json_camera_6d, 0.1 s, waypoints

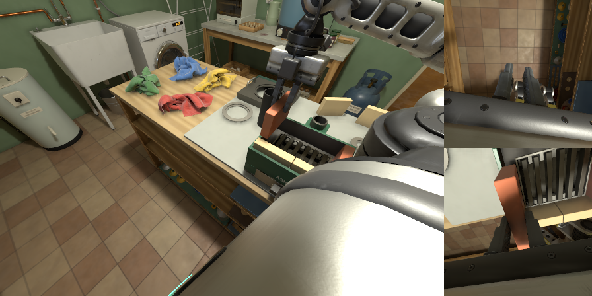R 153 -112 414, -8 71 70, 77 49 -41, 24. L -415 73 180, -16 46 87, 78 -48 40, 18. Base. Head -38 50. Camera 473, 0 -64 -77
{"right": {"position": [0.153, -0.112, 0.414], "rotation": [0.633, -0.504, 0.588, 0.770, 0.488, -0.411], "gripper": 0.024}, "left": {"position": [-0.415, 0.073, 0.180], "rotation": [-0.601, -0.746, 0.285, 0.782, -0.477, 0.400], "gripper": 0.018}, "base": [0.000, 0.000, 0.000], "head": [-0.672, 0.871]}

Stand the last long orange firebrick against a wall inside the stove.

{"right": {"position": [0.153, -0.087, 0.445], "rotation": [0.637, -0.502, 0.585, 0.767, 0.491, -0.413], "gripper": 0.014}, "left": {"position": [-0.415, 0.073, 0.180], "rotation": [-0.594, -0.749, 0.293, 0.789, -0.470, 0.396], "gripper": 0.018}, "base": [0.000, 0.000, 0.000], "head": [-0.665, 0.869]}
